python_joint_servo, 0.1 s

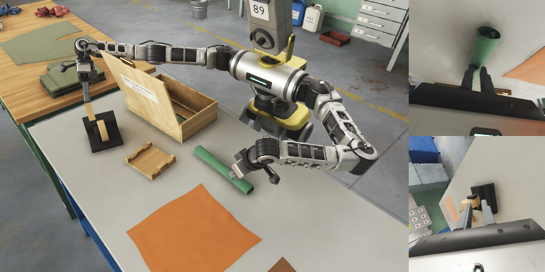R joints 95 47 -61 22 -73 93 7, 597 -457 134, 46 57 -68, -27 -64 -72, 22. L joints 81 52 -72 98 -70 83 -50, 447 154 40, -6 -50 -86, 99 -12 0, 16. Torso joints 229. Base. Camera 1009 524 780, -56 -51 -66, -67 74 0
right.servo_j([1.658, 0.825, -1.070, 0.392, -1.278, 1.617, 0.126])
right.gripper.move(0.022)
left.servo_j([1.422, 0.905, -1.248, 1.716, -1.222, 1.450, -0.877])
left.gripper.move(0.016)
torso.move(0.229)
base.move(0.000, 0.000, 0.000)

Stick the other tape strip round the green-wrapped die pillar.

right.servo_j([1.661, 0.822, -1.071, 0.383, -1.279, 1.619, 0.120])
left.servo_j([1.420, 0.904, -1.250, 1.715, -1.226, 1.449, -0.878])
